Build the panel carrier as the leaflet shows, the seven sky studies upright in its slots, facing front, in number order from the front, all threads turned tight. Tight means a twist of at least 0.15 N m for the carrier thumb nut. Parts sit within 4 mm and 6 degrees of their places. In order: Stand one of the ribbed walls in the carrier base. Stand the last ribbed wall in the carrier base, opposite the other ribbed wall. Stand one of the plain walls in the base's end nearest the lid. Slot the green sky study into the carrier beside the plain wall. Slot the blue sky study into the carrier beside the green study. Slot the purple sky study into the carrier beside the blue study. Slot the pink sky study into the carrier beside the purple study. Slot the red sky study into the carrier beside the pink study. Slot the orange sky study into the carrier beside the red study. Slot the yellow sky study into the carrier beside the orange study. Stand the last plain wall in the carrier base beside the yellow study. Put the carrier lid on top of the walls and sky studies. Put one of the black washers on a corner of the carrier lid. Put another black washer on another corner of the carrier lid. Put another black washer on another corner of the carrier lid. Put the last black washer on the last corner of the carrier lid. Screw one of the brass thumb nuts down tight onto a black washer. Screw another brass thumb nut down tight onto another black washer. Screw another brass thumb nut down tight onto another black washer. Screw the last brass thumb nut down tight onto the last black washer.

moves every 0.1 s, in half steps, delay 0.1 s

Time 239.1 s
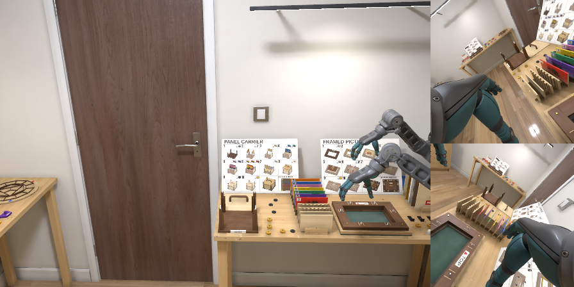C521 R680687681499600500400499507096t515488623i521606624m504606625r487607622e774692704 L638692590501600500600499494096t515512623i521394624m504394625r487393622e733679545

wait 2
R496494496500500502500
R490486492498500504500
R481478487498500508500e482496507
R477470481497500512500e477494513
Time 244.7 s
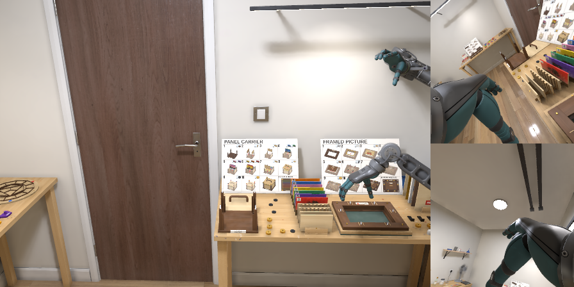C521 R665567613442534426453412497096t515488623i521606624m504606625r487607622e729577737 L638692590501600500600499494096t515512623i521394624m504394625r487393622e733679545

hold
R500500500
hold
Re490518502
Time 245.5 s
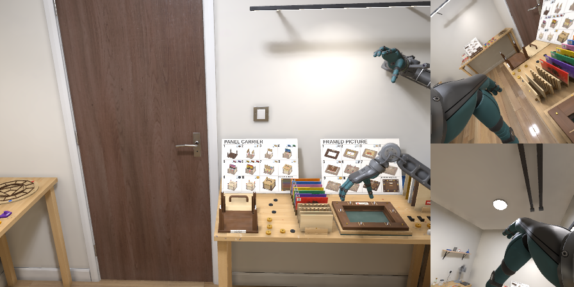C521 R664565612442534426453412497096t515488623i521606624m504606625r487607622e725583736 L638692590501600500600499494096t515512623i521394624m504394625r487393622e733679545

R500502498e470570493
Re469574485
Re471578481
R502500498500498500500e475574479
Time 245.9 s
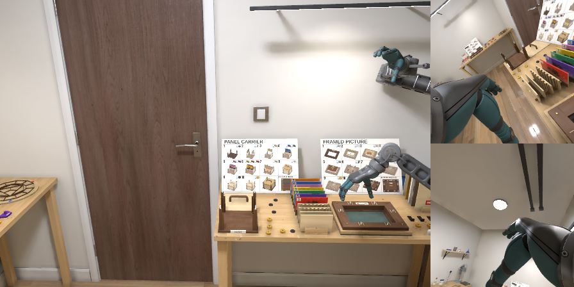C521 R664565612442534426453412497096t515488623i521606624m504606625r487607622e717602734 L638692590501600500600499494096t515512623i521394624m504394625r487393622e733679545

Re477576475
R500500498500500500500e476578467 Le500498500
R500502498e480580463
Re484580457
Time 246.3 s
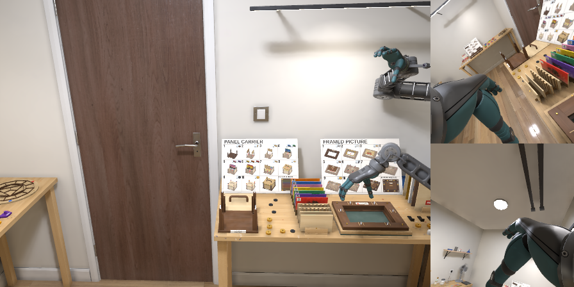C521 R664565612442534426452412497096t515488623i521606624m504606625r487607622e712618727 L638692590501600500600499494096t515512623i521394624m504394625r487393622e733679545

Re486578447
R500500498e489578440
Re493576434
R502500498e497570428
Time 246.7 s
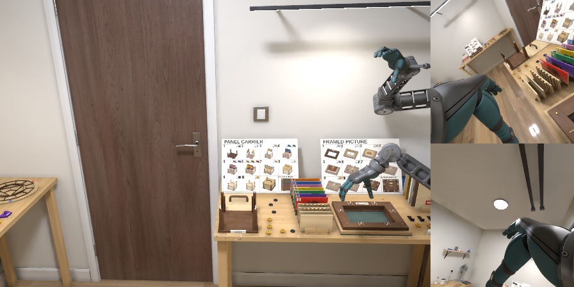C521 R664565612442534426452412497096t515488623i521606624m504606625r487607622e710630719 L639692590501600500600499494096t515512623i521394624m504394625r487393622e733679545

Re502572422
Re506564418
Re507542442
hold
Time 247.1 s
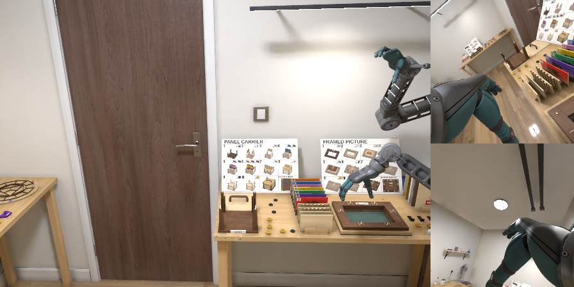C521 R664566612442533426452412497096t515488623i521606624m504606625r487607622e711647700 L638692590501600500600499494096t515512623i521394624m504394625r487393622e733679545

hold
hold
hold
R500498500 L500498500
R500488500e500490500 L500490500e500490500
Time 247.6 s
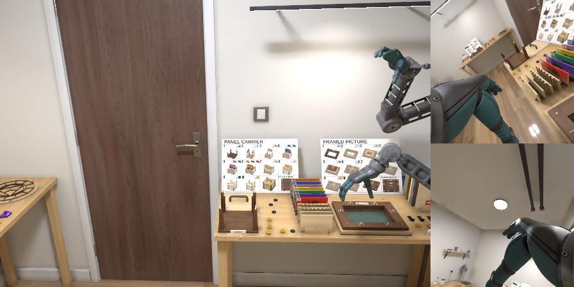C521 R664565612442533426453412497096t515488623i521606624m504606625r487607622e711647700 L638692590501600500600499494096t515512623i521394624m504394625r487393622e733679545

R500474500e500474500 L500474500e500474500
R500460500e500460500 L500458500e500460500
R500450500e498450498 L500448500e498454500
R500446500e496448498 L500448500e496454500
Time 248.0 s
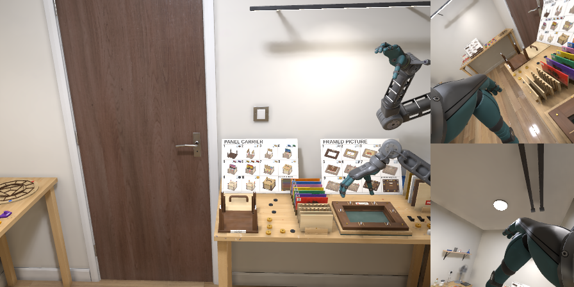C521 R664560612442533426453412498096t515488623i521606624m504606625r487607622e711642700 L639687590501600500600499494096t515512623i521394624m504394625r487393622e733674545

R500450500e498452498 L498452500e498456500
R500458500e500458500 L500456500e500458500
R500460500e500460500 L500460500e500458500
R500460500e500460500 L500460500e500460500
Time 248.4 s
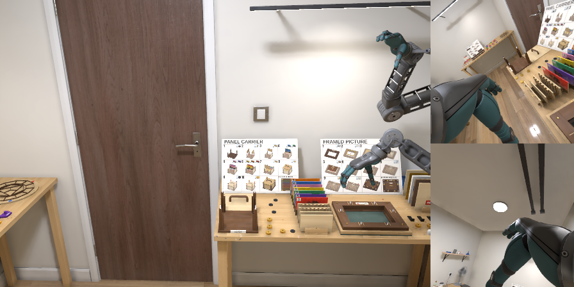C521 R664550612442533426453412497096t515488623i521606624m504606625r487607622e710632699 L638676590501600500600499494096t515512623i521394624m504394625r487393622e733665545

R500462500e502462500 L500464500e502460500
R500474500e506470504 L500472500e506462500
R500490500e506488504
Re502498500
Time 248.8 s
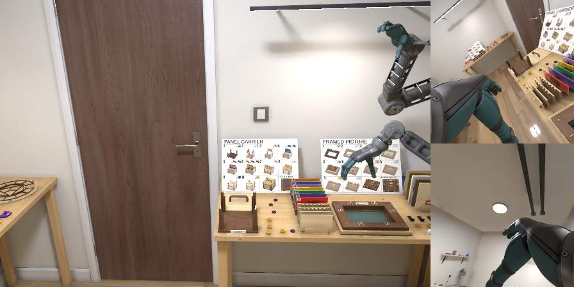C521 R664542612442533426453412497096t515488623i521606624m504606625r487607622e711623700 L638668590501600500600499494096t515512623i521394624m504394625r487393622e733655545

hold
R500496500
hold
hold
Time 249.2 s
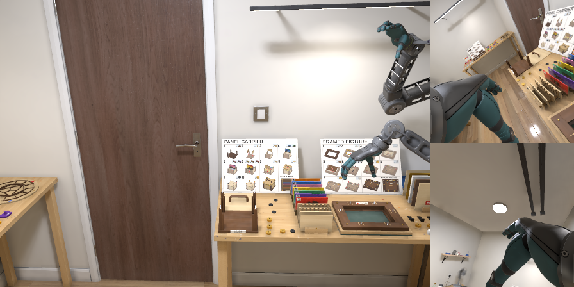C521 R664542612442533426453412497096t515488623i521606624m504606625r487607622e711624700 L638669590501600500600499494096t515512623i521394624m504394625r487393622e733656545

B505500499
B512500498
B521500496
B528500495
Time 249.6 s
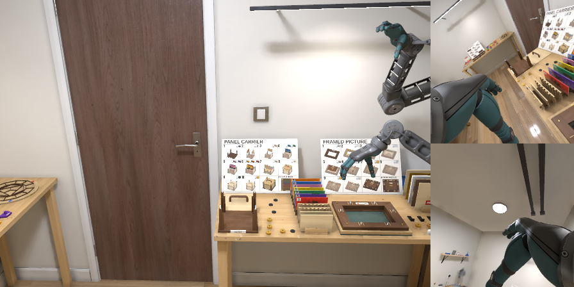C521 R662542613442533426453412498096t515488623i521606624m504606625r487607622e709624700 L637669591501600500600499493096t515512623i521394624m504394625r487393622e731656546

B536500493
B543500492
B550501491
B556502490
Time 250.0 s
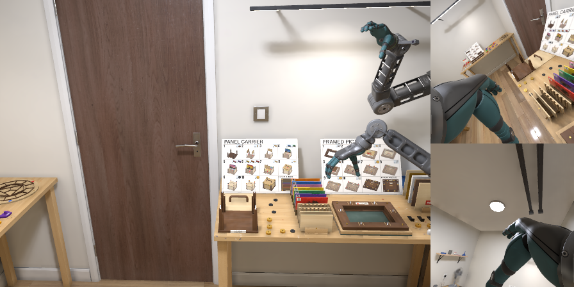C521 R647542616440533427453412499096t515488623i521606624m504606625r487607622e696624703 L621669595501600500600499492096t515512623i521394624m504394625r487393622e715656548

B561502489
B565502488
B568502488
B570503487
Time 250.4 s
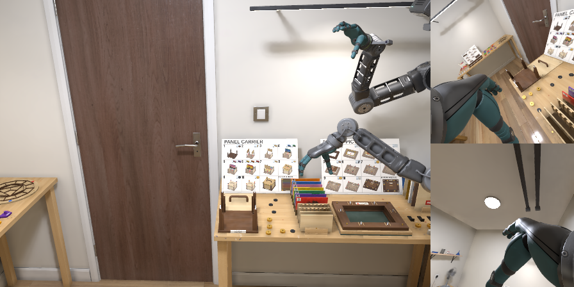C521 R618542622438533429453412500096t515488623i521606624m504606625r487607622e666624708 L591669602501600500599499488096t515512623i521394624m504394625r487393622e679656552

B571505487
B572506487
B572506487
B571506487
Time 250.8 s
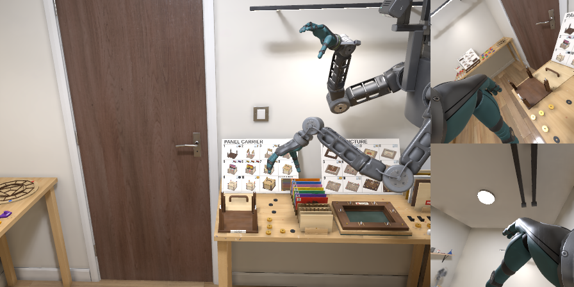C521 R591542628435533431453412502096t515488623i521606624m504606625r487607622e646624711 L564669609501600500599499485096t515512623i521394624m504394625r487393622e654656555

B569507487
B565507488
B561507489
B556507490
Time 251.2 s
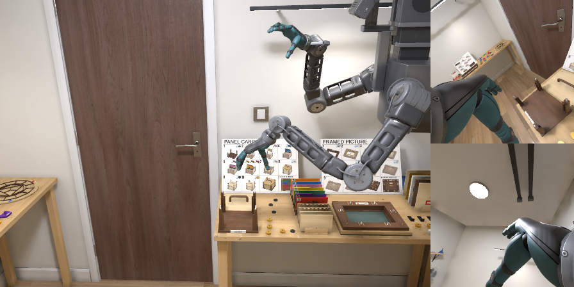C521 R561542635433533434453412504096t515488623i521606624m504606625r487607622e619624716 L533669617501600500598499481096t515512623i521394624m504394625r487393622e622656560

B551507491
B544507492
B537506493
B530504494
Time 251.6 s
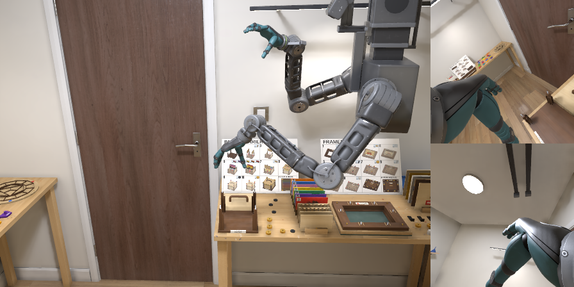C521 R539542640431533436453412505096t515488623i521606624m504606625r487607622e599624719 L511669622501600500598499478096t515512623i521394624m504394625r487393622e598656563

B522503496
B514503497
hold
hold
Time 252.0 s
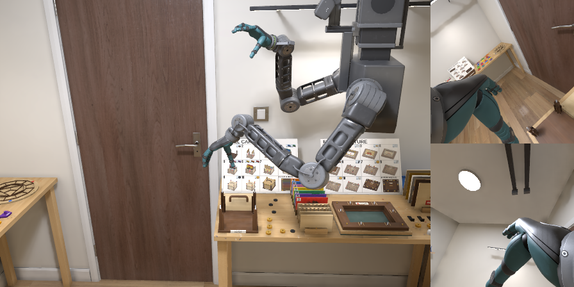C521 R529542642430533437453412506096t515488623i521606624m504606625r487607622e590624721 L500669625501600500597499477096t515512623i521394624m504394625r487393622e586656565

hold
hold
hold
hold
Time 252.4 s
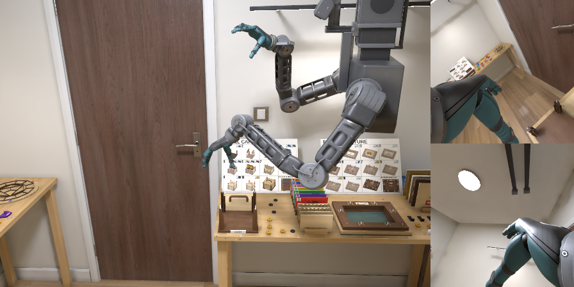C521 R529542642430533437453412506096t515488623i521606624m504606625r487607622e590624721 L500669625501600500597499477096t515512623i521394624m504394625r487393622e586656565

E501501
E512511
E528526
E539536
E534530
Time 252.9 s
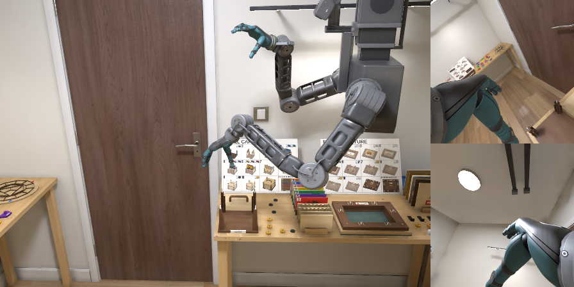C521 R529542642430533437453412506096t515488623i521606624m504606625r487607622e590624721 L500669625501600500597499477096t515512623i521394624m504394625r487393622e586656565

hold
hold
hold
hold
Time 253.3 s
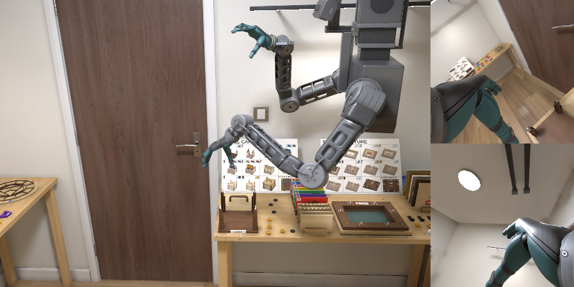C521 R529542642430533437453412506096t515488623i521606624m504606625r487607622e590624721 L500669625501600500597499477096t515512623i521394624m504394625r487393622e586656565

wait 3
L502500504500502500500
L511504511496512504500
L525510525492526508500e502496474
L544518535489542511500e503492456
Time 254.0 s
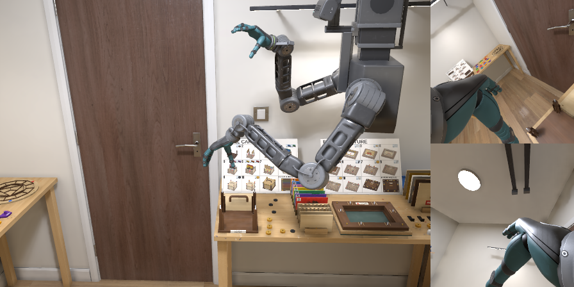C521 R529542642430533437453412506096t515488623i521606624m504606625r487607622e590624721 L502669627499600498596501471096t515512623i521394624m504394625r487393622e587656564

L565528546487554513500e507490446
L591544555487566513500e512488437
L619562553486574509500e514482429
L647576544488580503500e518476423
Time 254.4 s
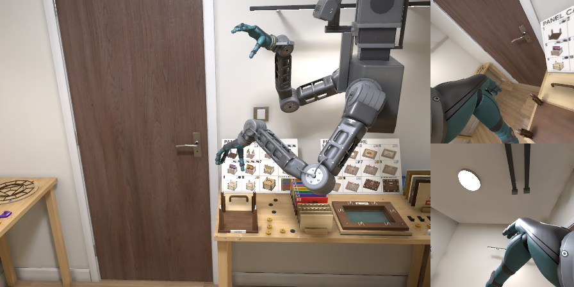C521 R529542642430533437453412506096t515488623i521606624m504606625r487607622e590624721 L517676637487599491575504434096t515512623i521394624m504394625r487393622e588654554

L672584530492580496500e519472421
L687584511495576490500e522468423
L692576493499568484500e522466429
L683560481503558480500e520464437
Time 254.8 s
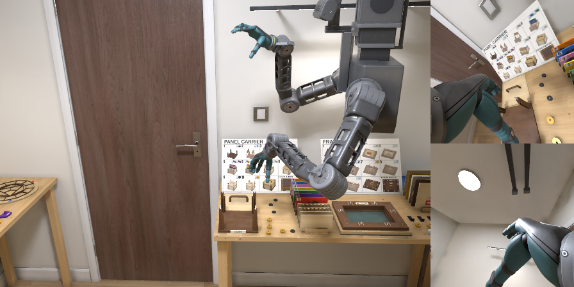C521 R529542642430533437453412506096t515488623i521606624m504606625r487607622e590624721 L559695641487599494523497403096t515512623i521394624m504394625r487393622e593647534

L663546474505548480500e519468447
L633530474505536482500e516472459
L595518478503524486500e510478471
L553508487501512490500e505486484
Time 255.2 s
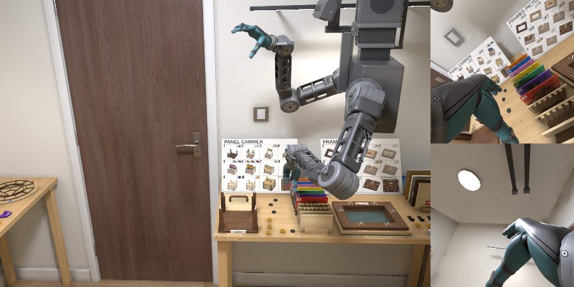C521 R529542642430533437453412506096t515488623i521606624m504606625r487607622e590624721 L586702637497600499497499400096t515512623i521394624m504394625r487393622e596642526

hold
L504500500
hold
hold
L506506498502500500500t500494501i500506501m500507500r500507500
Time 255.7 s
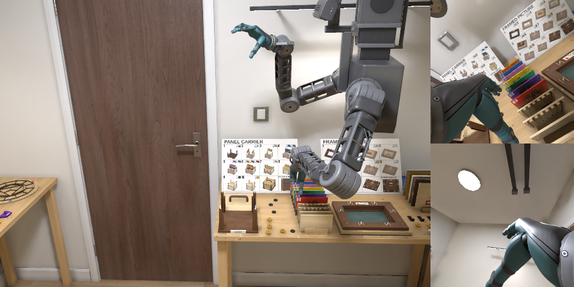C521 R529542642430533437453412506096t515488623i521606624m504606625r487607622e590624721 L591702636500600500494500400096t515512623i521394624m504394625r487393622e597640524

L514512495t500489501i500512501m500512500r500512500
L520516495502500500500t500488501i500514501m500512500r500512500
L518516497504500500500t500487500i500512500m500512500r500512500
L518516495t500488500i500511500m500512500r500512500
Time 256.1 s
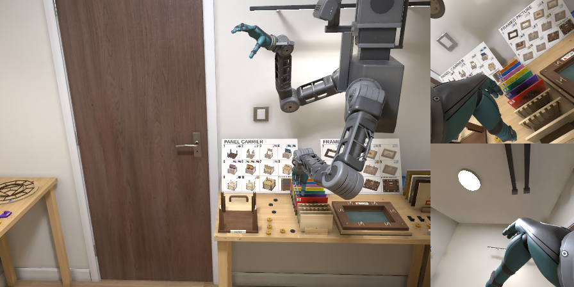C521 R529542642430533437453412506096t515488623i521606624m504606625r487607622e590623721 L594705635500600502494502400075t515499624i521410626m504408625r488407622e599640523

L520516493502500500500t500488500i500511500m500512500r500512500
L518514495504500500500t500488500i500511500m500512500r500512500
L518514495t500489500i500512500m500512500r500512500
L518516497502500500500t500490500i500512500m500512500r500512500
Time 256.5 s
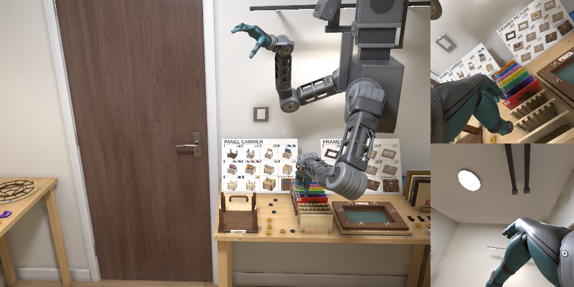C521 R529542642430533437453412506096t515488623i521606624m504606625r487607622e590623721 L598708634500600504494504400046t515484624i521424626m504423625r488423622e602640521

L518516497504500500500t500491500i500513500m500512500r500512500
L518514497t500491500i500506500m500507500r500507500
L518514493502500500500t500491500i500506500m500505500r500505500
L520516497504500500500t500497499i500505499m500502499r500503500
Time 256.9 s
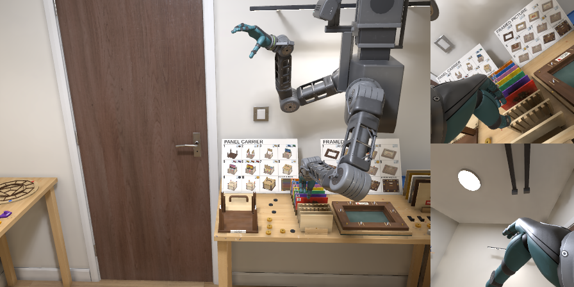C521 R529542642430533437453412506096t515488623i521606624m504606625r487607622e590623721 L602712633500600506494506400024t515473625i521435626m504434625r488434622e605641520

L520516495t501484495i500512496m500507498r500503500
L518516495502500500500t500496499i500503499m500502500
L516516495502500500500t501485496i500507498m500504499
L512518497t499506502i500494502m500498501
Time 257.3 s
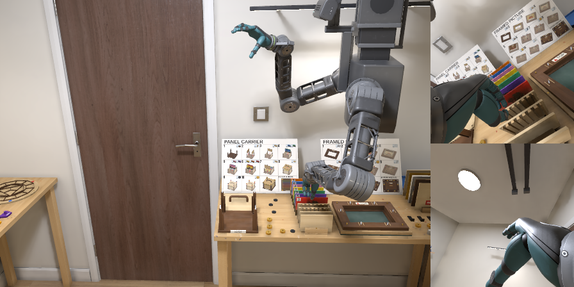C521 R529542642430533437453412506096t515488623i521606624m504606625r487607622e590623721 L605715632501600508494508401008t516464622i521443624m504438625r488437622e607641520

L510522497502500500500
L506522500t499509503m500498501
L502522500
L500516502
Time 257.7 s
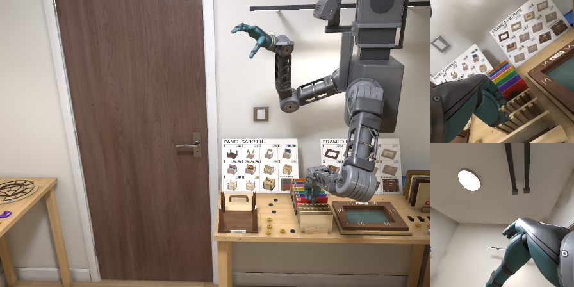C521 R529542642430533437453412506096t515488623i521606624m504606625r487607622e590623721 L607720632501600509494509401017t515469624i521438625m504437625r488437622e608642520

L500510500
hold
hold
hold
L500510500
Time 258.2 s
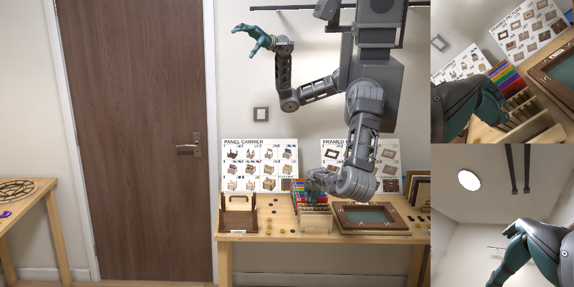C521 R529542642430533437453412506096t515488623i521606624m504606625r487607622e590623721 L607721632501600509494509401017t515469624i521438625m504437625r488437622e608643521

L500520498
L500526498
L500526498
L500522500
